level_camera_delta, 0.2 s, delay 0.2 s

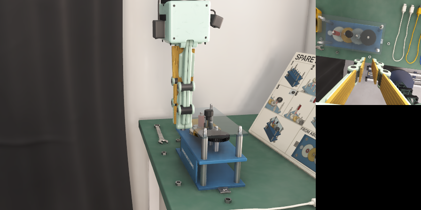R 53 207 700, 1 100 1, 16 1 -99, 24. Base. Camera 370, 0 25 97, 100 0 0

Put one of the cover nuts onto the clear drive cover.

R493585492499500501500 B500500500
